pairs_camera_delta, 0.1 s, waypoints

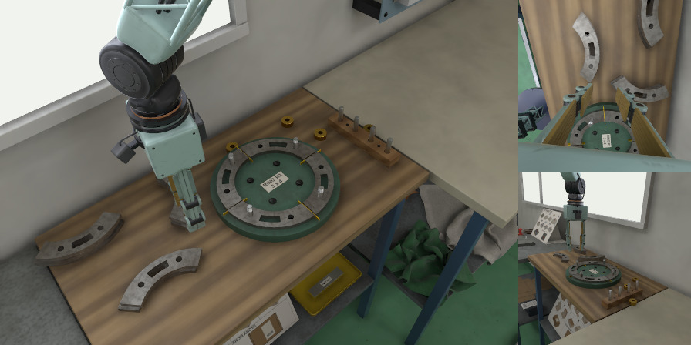R -136 67 841, 6 66 75, -45 -66 61, 58. Base. Camera 1585, -5 -67 -74

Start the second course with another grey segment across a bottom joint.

position x=-51 y=+54 z=-39 rotation rx=-1.4 ry=-6.3 rz=-6.5 | base forward=-1 left=+0 turn_left=+0.0
